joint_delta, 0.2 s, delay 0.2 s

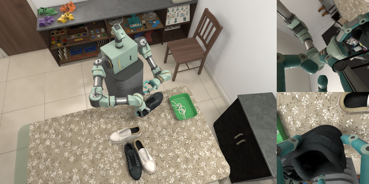R joints 106 39 -103 98 -98 90 -3, 511 -158 248, -1 22 -98, -85 -52 -10, 91, tips 0 -57 147, 46 23 146, -47 23 147. L joints 40 5 -17 114 111 -85 -14, 456 -83 386, 3 -100 1, 22 0 -98, 9, tips 0 0 147, 16 -9 109, -16 -10 109. Torso joints 350. Base. Camera 994 -568 1564, -41 32 -85, 64 77 -1

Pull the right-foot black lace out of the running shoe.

R500499499501498500504485t499530496i479488496m529474490 L514511494541484506544501t500498499i500500500m500500500 B500500500
